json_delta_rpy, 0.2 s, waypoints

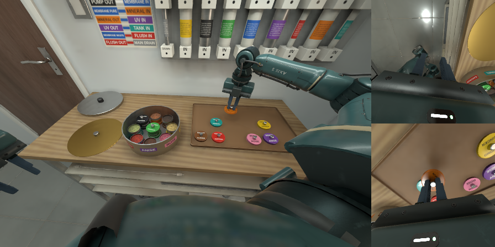R 427 -432 909, 0 0 -100, -79 -61 0, 14. L 383 265 950, 0 0 -100, 71 -70 0, 36. Base. Head -26 44. Camera 103 -36 1252, 64 -31 -70, -44 -90 0

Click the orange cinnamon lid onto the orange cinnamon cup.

{"right": {"position": {"x": 18.0, "y": 39.3, "z": 25.0}, "rotation": {"roll": -0.2, "pitch": 0.2, "yaw": -2.0}, "grip": 0.07}, "left": {"position": {"x": 0.1, "y": 0.0, "z": -0.3}}, "base": {"forward": -0.1, "left": 0.0, "turn_left": 0.0}}
